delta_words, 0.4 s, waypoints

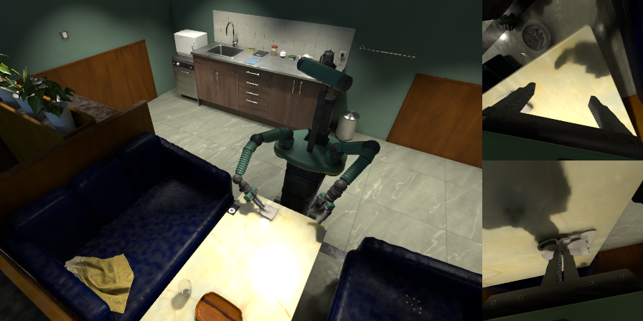R 153 1388 1129, 66 64 -39, 51 0 86, 7. L 477 1304 1001, -41 91 -10, 23 0 -97, 110. Base. Camera 2131, 0 65 76, 100 0 0

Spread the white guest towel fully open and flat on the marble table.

R right 2 up 8 near 1 tipaway 0 close 1 L right 0 B500500500
